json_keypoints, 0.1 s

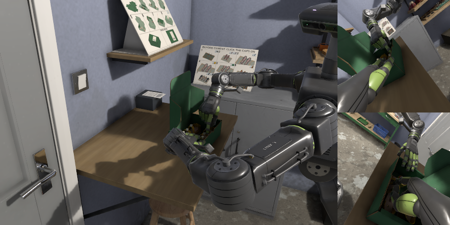R 437 -69 968, -1 4 -100, 8 100 4, 0, tips 32 78 94, 29 110 121, 5 40 64, -10 37 58, -22 37 54. L 430 170 939, 7 -27 -96, -16 95 -28, 30, tips 55 -104 74, 27 -142 96, 4 -155 100, -18 -147 94, -41 -123 85. Base. Camera 95 968 1515, 43 -80 -41, -88 -48 1
{"right": {"points": [438.6, -73.8, 1087.7, 436.1, -79.3, 967.4, 437.6, -59.4, 968.1], "thumb": [32.2, 78.2, 94.3], "index": [29.3, 110.0, 120.9], "middle": [5.2, 40.2, 63.7], "ring": [-9.8, 37.5, 58.4], "little": [-21.6, 37.4, 54.3]}, "left": {"points": [421.9, 202.1, 1054.8, 426.0, 193.4, 932.6, 434.2, 146.4, 946.3], "thumb": [54.9, -103.9, 74.3], "index": [27.0, -142.5, 96.4], "middle": [4.3, -154.6, 100.5], "ring": [-17.6, -147.1, 94.3], "little": [-40.6, -123.1, 84.7]}, "base": [0.0, 0.0, 0.000]}

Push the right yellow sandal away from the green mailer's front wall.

{"right": {"points": [444.5, -70.4, 1087.7, 442.1, -76.0, 967.5, 443.6, -56.0, 968.2], "thumb": [32.2, 78.1, 94.5], "index": [28.3, 108.9, 121.9], "middle": [5.3, 40.3, 63.4], "ring": [-9.9, 37.5, 58.3], "little": [-21.2, 36.9, 55.1]}, "left": {"points": [423.1, 199.5, 1046.3, 423.8, 194.4, 924.2, 431.5, 149.9, 934.9], "thumb": [55.0, -103.8, 74.4], "index": [27.0, -139.5, 100.4], "middle": [4.3, -150.6, 105.5], "ring": [-18.5, -138.2, 104.1], "little": [-39.4, -122.3, 85.8]}, "base": [-0.1, 0.1, 0.000]}
